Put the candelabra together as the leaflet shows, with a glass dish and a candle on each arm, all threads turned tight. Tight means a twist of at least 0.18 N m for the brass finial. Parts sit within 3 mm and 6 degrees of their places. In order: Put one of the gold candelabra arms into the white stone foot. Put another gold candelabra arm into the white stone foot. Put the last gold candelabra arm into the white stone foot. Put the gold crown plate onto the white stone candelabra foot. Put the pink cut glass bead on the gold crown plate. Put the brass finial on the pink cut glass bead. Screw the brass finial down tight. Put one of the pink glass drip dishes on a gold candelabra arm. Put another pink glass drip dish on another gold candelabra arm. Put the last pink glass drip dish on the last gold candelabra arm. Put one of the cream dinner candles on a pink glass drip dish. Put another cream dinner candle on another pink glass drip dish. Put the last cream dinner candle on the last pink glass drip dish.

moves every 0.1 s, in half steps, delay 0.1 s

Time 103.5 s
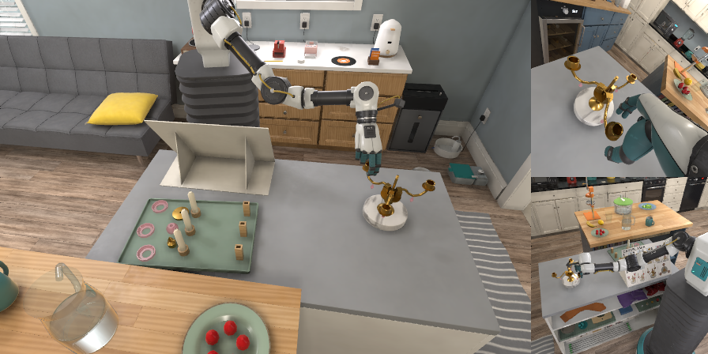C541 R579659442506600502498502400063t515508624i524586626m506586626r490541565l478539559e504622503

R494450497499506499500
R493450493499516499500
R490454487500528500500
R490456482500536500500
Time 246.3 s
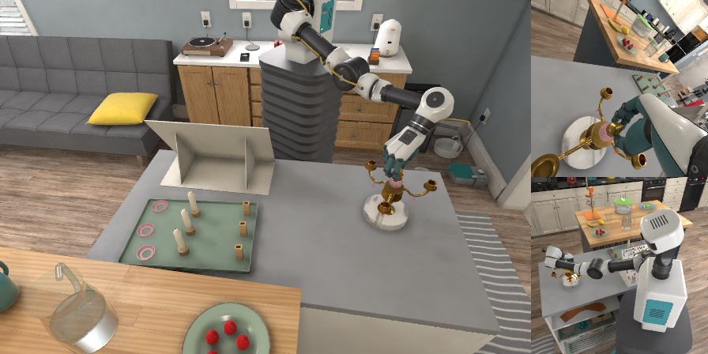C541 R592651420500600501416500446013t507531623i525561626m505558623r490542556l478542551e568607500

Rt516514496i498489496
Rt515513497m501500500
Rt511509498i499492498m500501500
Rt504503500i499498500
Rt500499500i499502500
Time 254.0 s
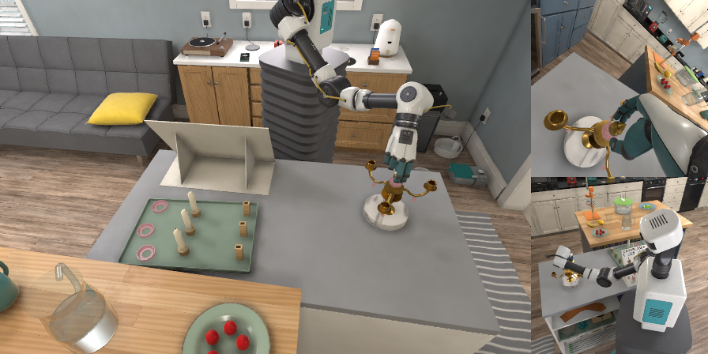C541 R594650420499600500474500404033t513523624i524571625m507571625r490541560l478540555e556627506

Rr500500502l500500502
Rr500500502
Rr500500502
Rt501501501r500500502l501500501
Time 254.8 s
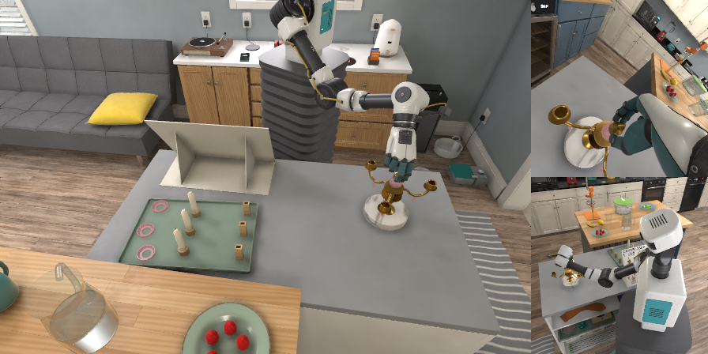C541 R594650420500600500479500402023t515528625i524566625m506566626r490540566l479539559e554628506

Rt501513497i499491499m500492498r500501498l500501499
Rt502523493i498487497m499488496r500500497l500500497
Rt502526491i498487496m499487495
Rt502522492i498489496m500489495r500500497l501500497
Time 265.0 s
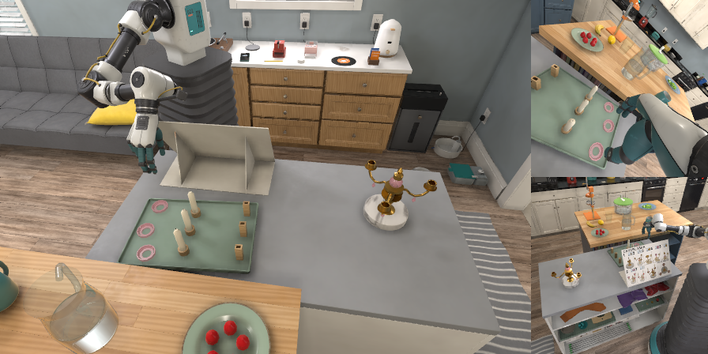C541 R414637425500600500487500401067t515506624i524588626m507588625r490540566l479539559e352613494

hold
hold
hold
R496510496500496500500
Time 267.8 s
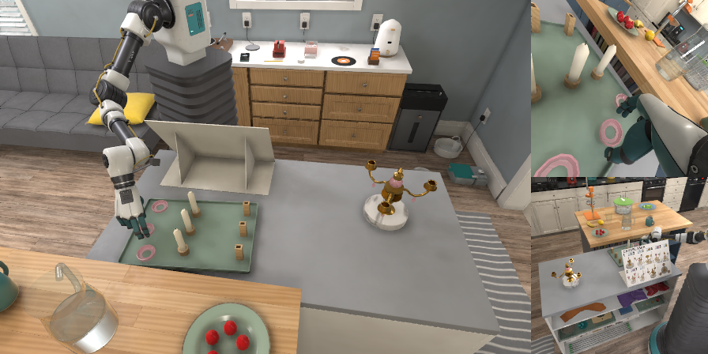C541 R396685404501600500532500405067t515506624i524588626m507588625r490540566l479539559e355623500

hold
hold
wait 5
R499508504
R499520504
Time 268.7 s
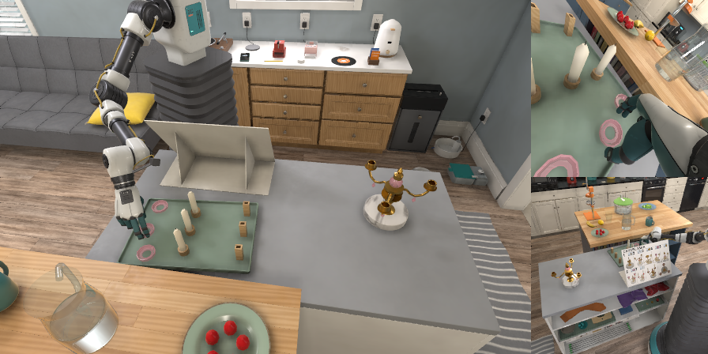C541 R396685404501600500532500405067t515506624i524588626m507588625r490540566l479539559e355623500

R499526504
R500520503499500501500
R500510503
hold
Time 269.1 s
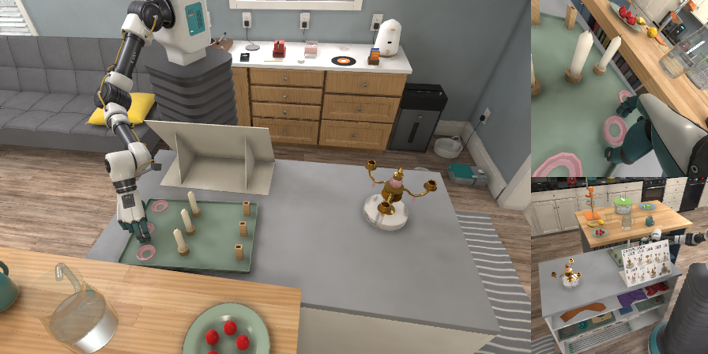C541 R396690404500600500532500405067t515506624i524588626m507588625r490540566l479539559e358626501

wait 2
Rt500506500i500496500m500495500
hold
Rm500495500
Rt500504500i500496500m500495500
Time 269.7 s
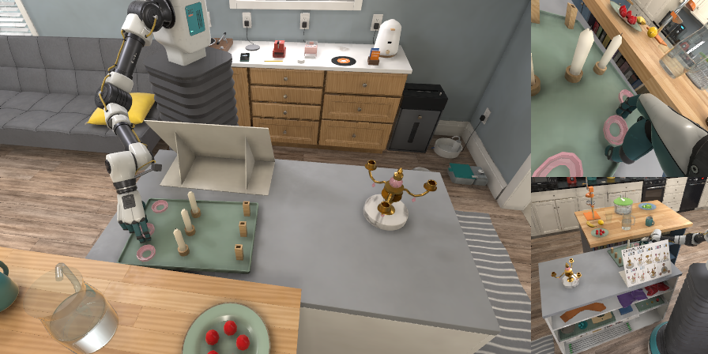C541 R396691404500600500532500405059t515510624i523585626m507584625r490540566l479539559e358626501

Rt500504500i500496500m500495500
Rt500504500i500496500m500495500
Rt500499500i500495500m499500500
Ri500495500
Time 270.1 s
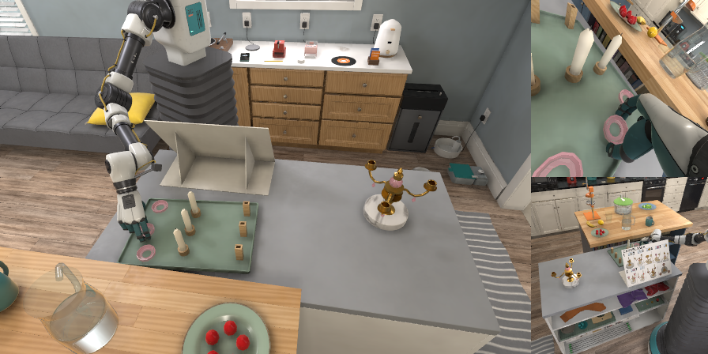C541 R396691404500600500532500405052t515513624i523580626m507580626r490540566l479539559e358626501

Ri500498500
Rt501509499i500498499m500496499l500500499
Rt501518498i500495499m500492498r500500497l501500498
Rt502523497i499491499m500489498l501500497
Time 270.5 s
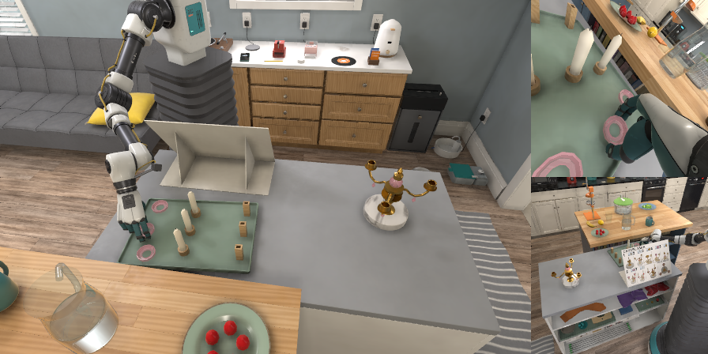C541 R396691404500600500532500405051t515513624i524579625m506579625r490540566l479539559e358626501

Rt501520497i499490499r500500497
Rt501520497i499488499m500488498r500500497l501500497
Ri499488498r500500497
Rr500500497l500500498
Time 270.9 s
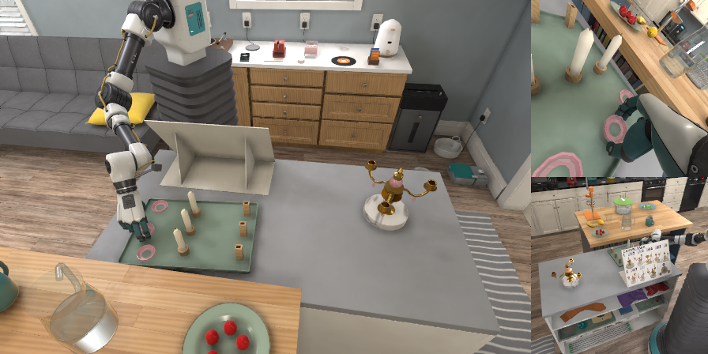C541 R396691404500600500532500405048t515515624i524578626m506578625r490540562l479539556e358626501

Rt501521496i499489498m500490497r500500497l500500498
R500492503
R500476503r500501498l500501498
R503454500
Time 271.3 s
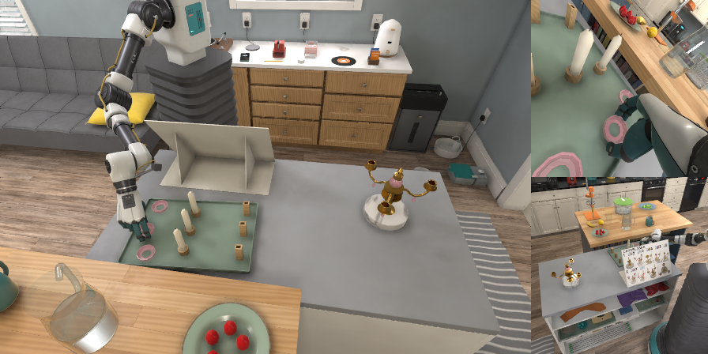C541 R396690404500600500532500405048t515514624i524578625m506578625r491540559l479539553e358626501

R514430491
R527412481i499490499r499501499l500501499
R537402474
R544396470
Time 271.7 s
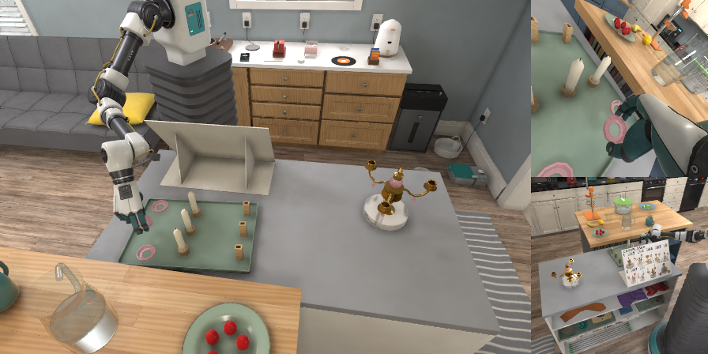C541 R398679402500600500532500405048t515514624i524578625m506578625r490541558l479540552e355621498

R548396466r500501499l500501499
R549398464
R553402463
R556408460r500502499
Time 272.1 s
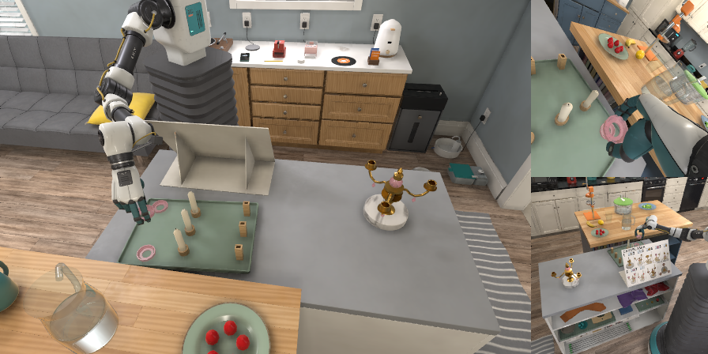C541 R408656394500600500532500405048t515515624i524578626m506578625r490542556l478541551e365617491

R555418459
R552428461
R541446473
R530460484
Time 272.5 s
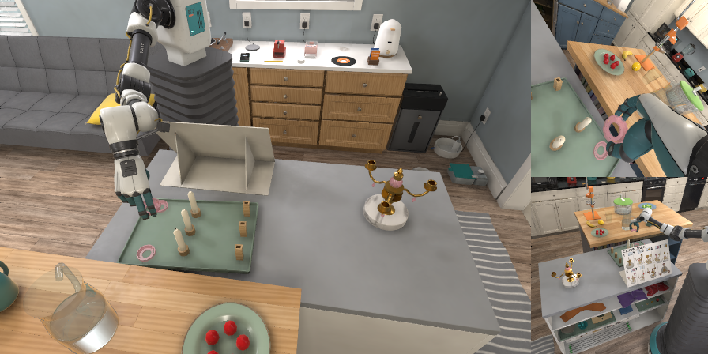C541 R419641385500600500532500405048t515515624i524578626m506578625r490543556l478541551e386611484

R514478494
hold
hold
hold
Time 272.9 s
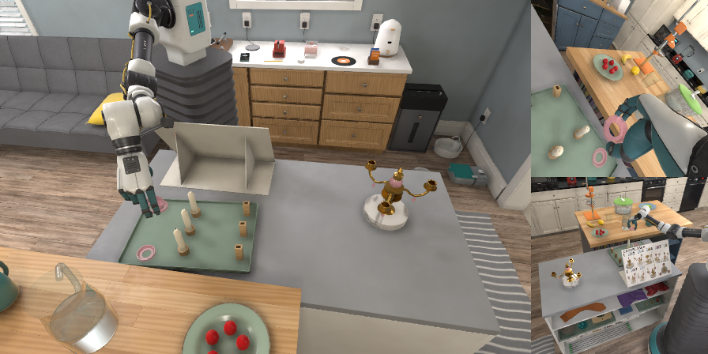C541 R422638383500600500532500405048t515515624i524578626m506578625r490543556l478541551e394607482

hold
hold
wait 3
B501500501
B505501503
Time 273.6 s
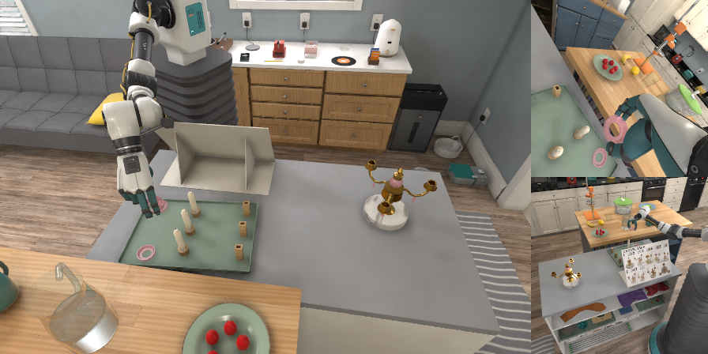C541 R422638383500600500532500405048t515515624i524578626m506578625r490543556l478541551e394607482

B510503505
B516505508
R506498503 B521507512
R506498503 B526509515
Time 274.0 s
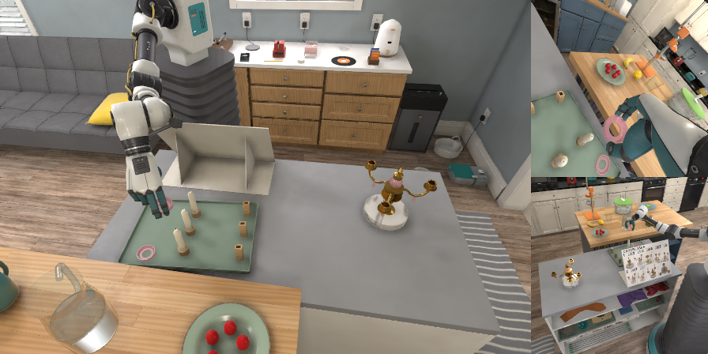C541 R430638382500600500533500406048t515515624i524578626m506578625r490543556l478541551e399607481

B531510517
B536511519
B538512521
B542514523
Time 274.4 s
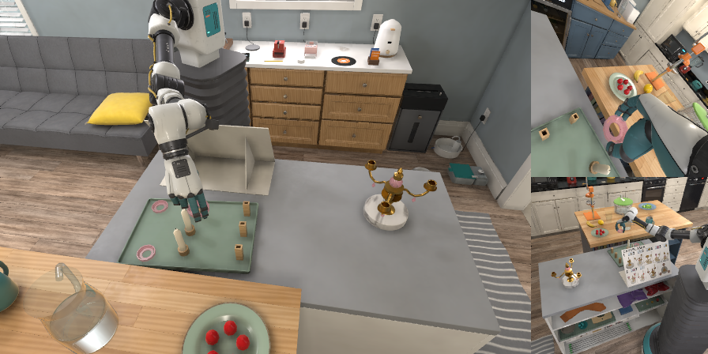C541 R456638379500600500538500408048t515515624i524578626m506578625r490543556l478541551e417607476

B544515525
B547515526
B548516527
B550516527
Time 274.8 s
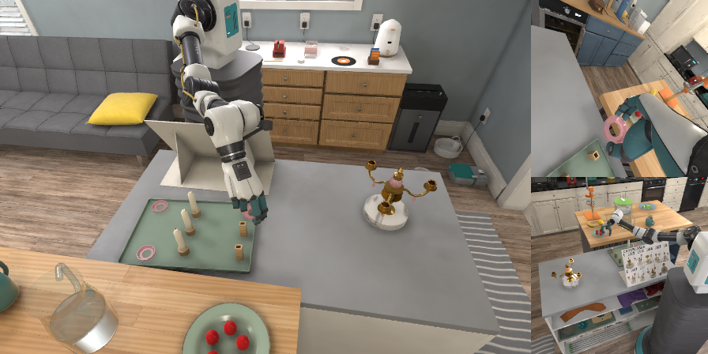C541 R491638376500600500545500411048t515515624i524578626m506578625r490543556l478541551e445607471

B549516527
B549516527
B548516527
B546515526
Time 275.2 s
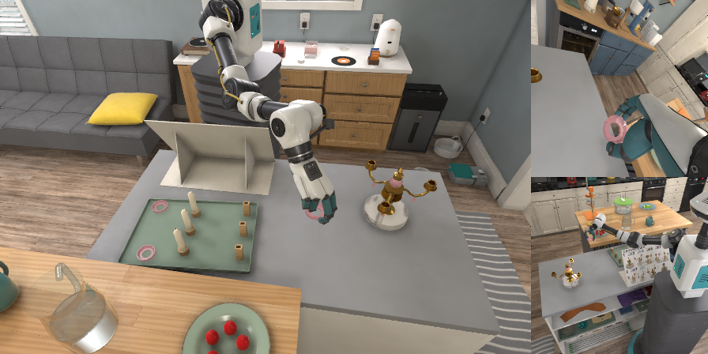C541 R531638377500600500552500415048t515515624i524578626m506578625r490543556l478541551e476607467

B544515524
B542514523
B538512521
B534511519
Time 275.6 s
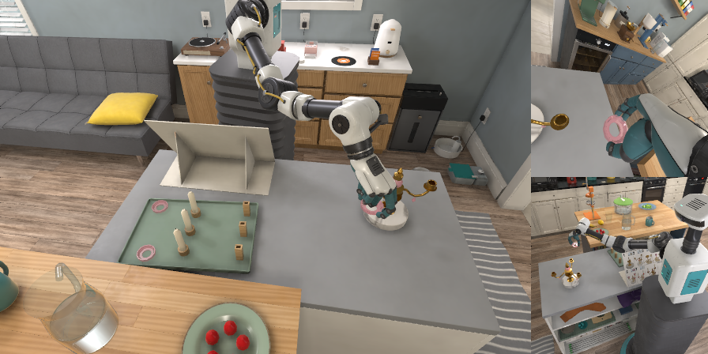C541 R561638379500600500558500418048t515515624i524578626m506578625r490543556l478541551e505607466

B530510517
B525508514
B520506511
B515504508
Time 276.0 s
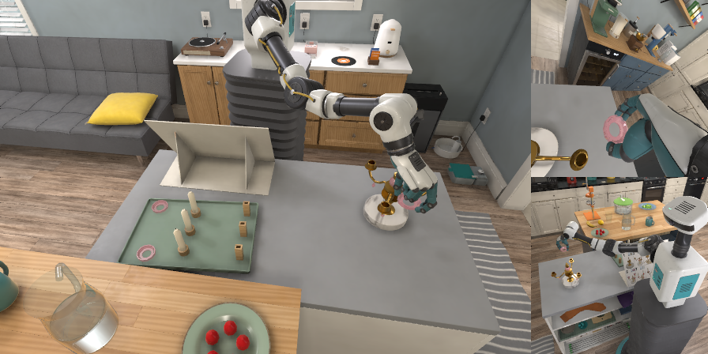C541 R587638383500600500562500422048t515515624i524578626m506578625r490543556l478541551e524607466

B509503505
hold
hold
hold
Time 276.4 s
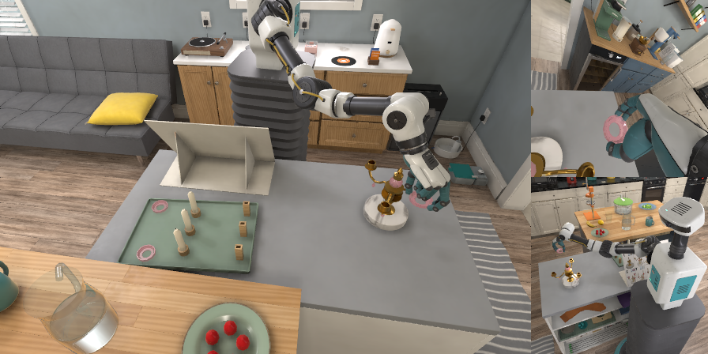C541 R593638384500600500563500422048t515515624i524578626m506578625r490543556l478541551e531607467

hold
hold
hold
Ri498489498m501490498
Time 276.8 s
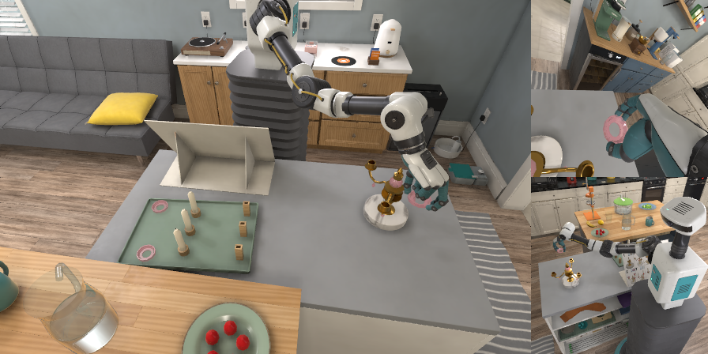C541 R592638384500600500563500422048t515515624i524578626m506578625r490543556l478541551e531607467

hold
hold
hold
hold
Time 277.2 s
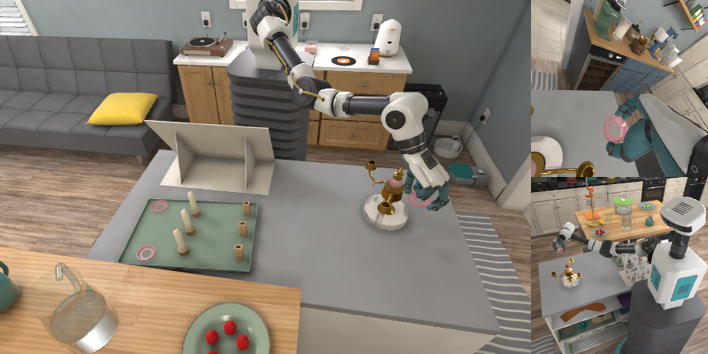C541 R593638384500600500563500422048t515515624i524578625m506578625r490543556l478541551e531607467

R510500518
R524504535
R540510556
R551512568
